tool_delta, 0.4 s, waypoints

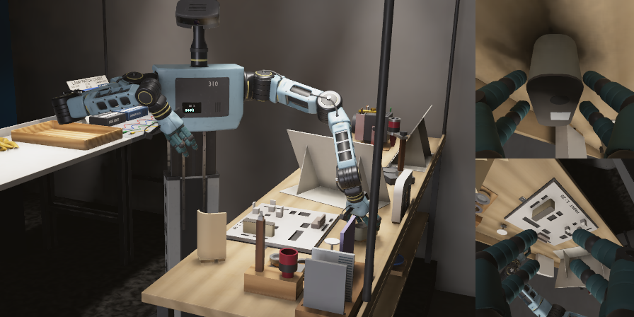R -154 448 1858, 49 83 26, -46 0 89, 34, tips 18 -25 131, 19 25 131, -19 25 131, -19 -25 131. L 447 736 1935, 35 89 29, -64 0 76, 55, tips 18 36 131, 19 -36 131, -19 -36 131, -19 36 131. Base. Camera 743, 0 25 97, 100 -2 0

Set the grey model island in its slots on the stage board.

R500500500t500500500i500500500m500500500r500500500 L500500500500500500481t500489499i500513499m500513499r500487499
